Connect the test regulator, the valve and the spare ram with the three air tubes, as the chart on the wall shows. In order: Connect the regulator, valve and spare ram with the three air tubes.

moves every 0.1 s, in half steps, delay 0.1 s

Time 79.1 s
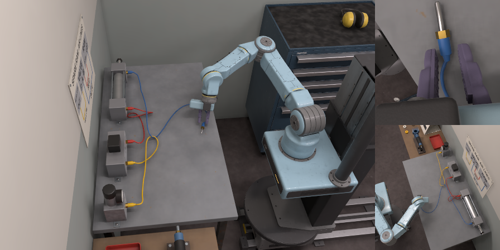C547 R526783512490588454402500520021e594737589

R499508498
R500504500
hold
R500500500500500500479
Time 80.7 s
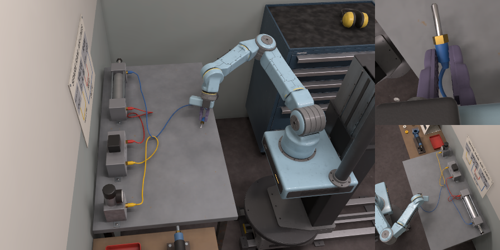C547 R523773509485588455405500533012e593731586

R442470462500538500500e452474469
R433486457500538500500
R433494455500536500500
R434498454498536501500
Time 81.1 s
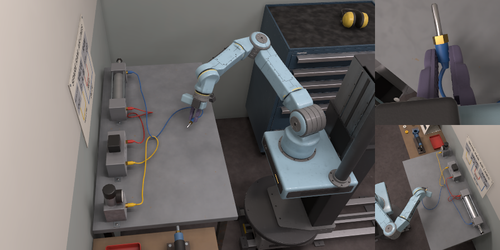C547 R511769502474588460416501555012e584726581

R433498455498538501500e441482454
R433498457500538500500e442484451
R433498457500536500500
R435496456500536500500
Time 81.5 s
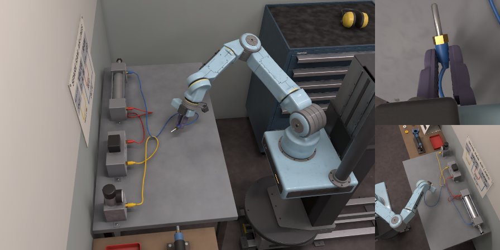C547 R497768492464588468435501576012e571722571

R433496457500538500500
R435498456500536500500e446488436
R436500458500536500500e447494434
R435502461500538500500e450494430
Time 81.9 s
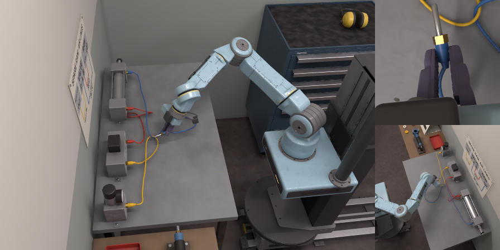C547 R482767482457588478458502591012e559718557

R434506463500536500500
R437514471500534500500
R446520480500528500500
R458520488500516500500
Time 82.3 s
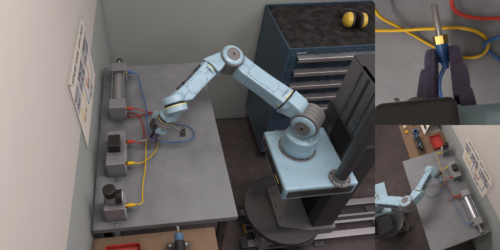C547 R468769475453588490483502599012e549718542

R469518494500506500500
R484510498
hold
R501500502
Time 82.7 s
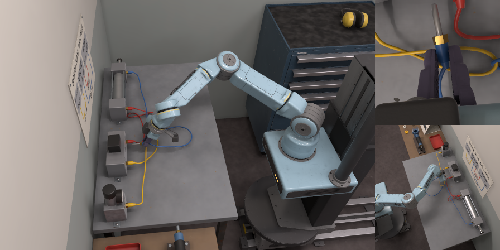C547 R463772473453588492488503599012e544720536

hold
R499500498
R495504489
R492508477e487514484
R489512470
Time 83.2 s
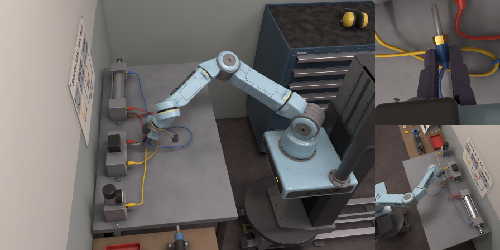C547 R462772472452588492488503599012e544721535

R490512467
R486508473501502502500
R487504484
R486502493
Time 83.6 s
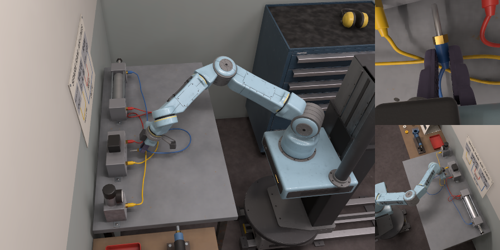C547 R460775466452588493489502599012e540723530

R488500497
R488500498
R488500498
R488500498
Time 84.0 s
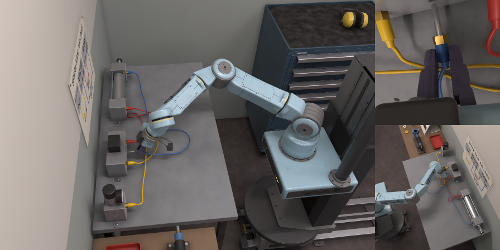C547 R457775465452587493489502599012e539724527

R486500497
hold
R496500502
hold
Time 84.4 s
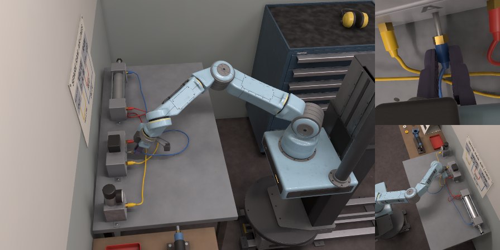C547 R455775465452587493489502599012e538725525

hold
R491500500
R480500500
R475500498
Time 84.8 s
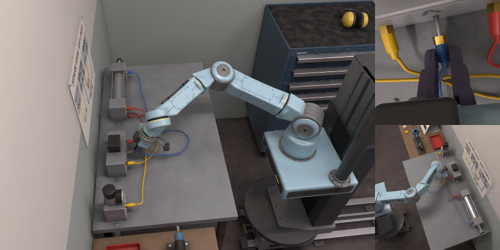C547 R453775464452588492489503599012e538726524

R471500497
R471500499
R467502499
hold
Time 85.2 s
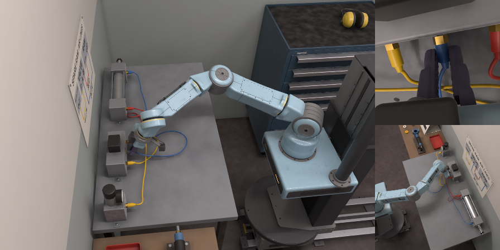C547 R449775464453588492489503599012e536727521

hold
R494500502
R502500504e503506516
R503500503e502506514
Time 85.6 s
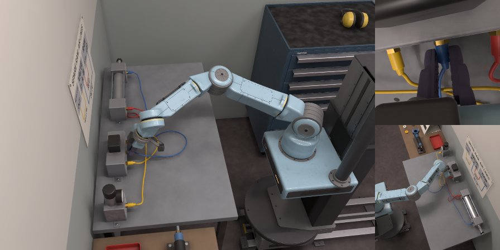C547 R449775464453588493489503599012e536727520

Re501502506
hold
hold
R501500502500500500510
R499500503500500500509
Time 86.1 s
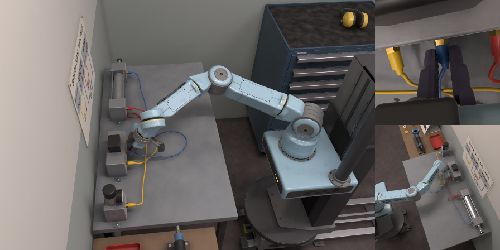C547 R449775464452587492489503599012e536728521

hold
R499500503500502500500
hold
hold
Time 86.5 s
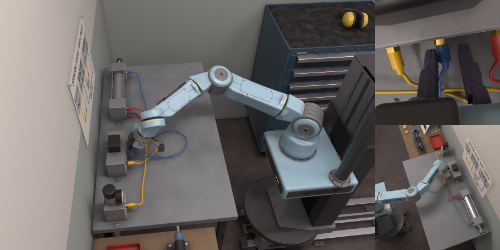C547 R449775464452587492489503599021e536728521

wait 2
R512480502
R524456500
R543436503
R553428507
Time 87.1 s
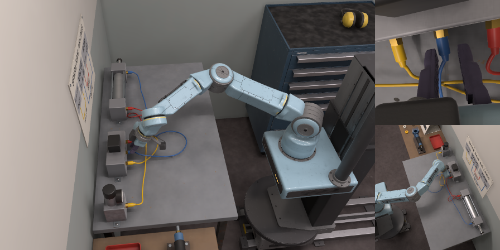C547 R452770464452587492489503599021e537724523

R565426513e541442539
R574424520
R570430522
R563438519
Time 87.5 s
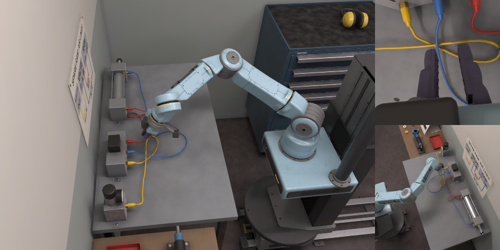C547 R465755467451587492489503599021e546711531

R555448516
R545458513e532474523
R525478507e517490514
hold
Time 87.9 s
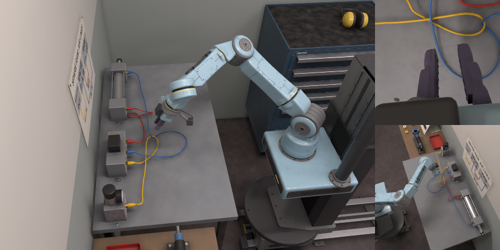C547 R478743471452587492489503599021e556701537

hold
R500500500
hold
hold
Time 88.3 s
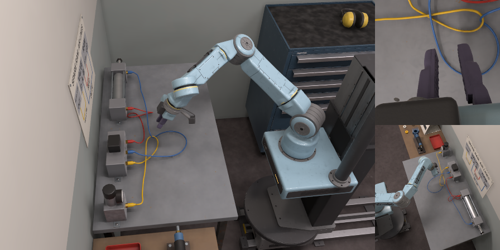C547 R478742471452587492489503599021e556701537

hold
hold
hold
hold
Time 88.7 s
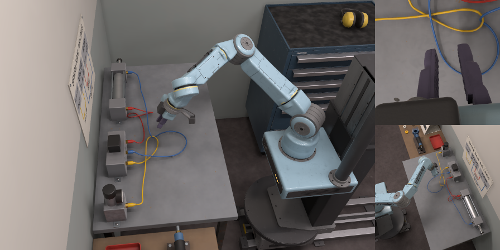C547 R478742471452587492489503599021e556701537

done
